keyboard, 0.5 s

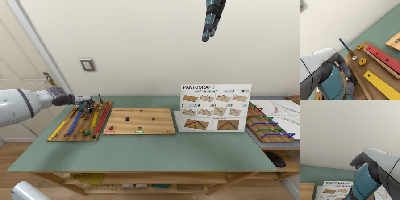R 208 42 434, 0 100 0, 45 0 89, 119, tips 21 -14 152, 30 130 154, 6 130 155. L -465 550 547, -2 100 1, -13 1 -99, 6, tips 24 -37 134, 28 -73 136, 9 -54 83. Base. Camera 571, 0 63 77, 100 0 0

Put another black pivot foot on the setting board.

L> d71 r54 i2 q3 j2 x6 middle 0 -1 -2
